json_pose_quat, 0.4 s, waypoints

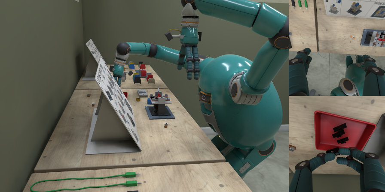R 625 -140 63, 25 5 -97, -15 99 1, 4, tips 0 -12 130, 12 12 131, -12 6 129. L 374 315 275, 0 0 -100, 0 -100 0, 126, tips 0 75 145, 12 -74 147, -12 -74 147. Base. Camera 639 1083 443, -15 -94 -32, -99 14 3
{"right": {"position": [0.625, -0.140, 0.063], "rotation": [0.126, -0.072, 0.989, 0.014], "gripper": 0.004, "thumb": [0.000, -0.012, 0.130], "index": [0.012, 0.012, 0.131], "middle": [-0.012, 0.006, 0.129]}, "left": {"position": [0.374, 0.315, 0.275], "rotation": [0.001, -1.000, -0.001, 0.000], "gripper": 0.126, "thumb": [0.000, 0.075, 0.145], "index": [0.012, -0.074, 0.147], "middle": [-0.012, -0.074, 0.147]}, "base": [0.000, 0.000, 0.000]}

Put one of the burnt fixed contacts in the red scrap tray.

{"right": {"position": [0.625, -0.140, 0.058], "rotation": [0.127, -0.074, 0.989, 0.014], "gripper": 0.000, "thumb": [0.000, -0.009, 0.129], "index": [0.012, 0.007, 0.129]}}
